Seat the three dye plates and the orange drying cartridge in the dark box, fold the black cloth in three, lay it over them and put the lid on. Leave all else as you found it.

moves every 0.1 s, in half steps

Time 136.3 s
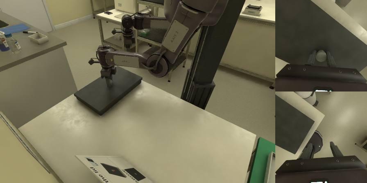C542 R483636494500600500499500600061e571580480 L456654434500600500517500599033e521582380

hold
hold
hold
L503498499500500500500
L503492499
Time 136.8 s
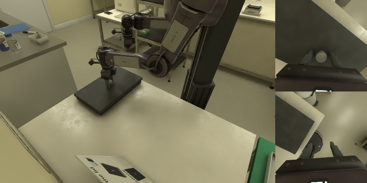C542 R482636494500600500499500600061e571580480 L456655434500600500517500599058e521582380

L502482501
L503468499
L504452495
L512444485
L522446470
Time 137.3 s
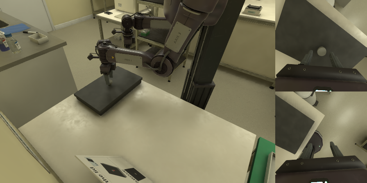C542 R482636494501600500499500600061e571580480 L457645433500600500517500599058e526583383

L534456448500498500500
L546466432500496500500
L550474422e573506516
L549476424498498499500e567500520
L540480438499496497500e558498511
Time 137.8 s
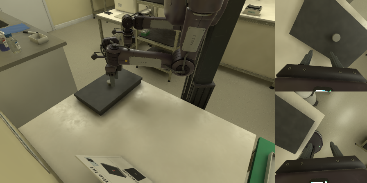C542 R483636494500600500499500600061e571580480 L468635416499600501514500599058e546585387

L528486457
L517492476
L508498490
L503500497
hold
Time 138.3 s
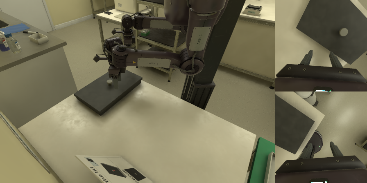C542 R483636494500600500499500600061e571580480 L472633410500600500513500599058e552585388

hold
hold
hold
hold
hold
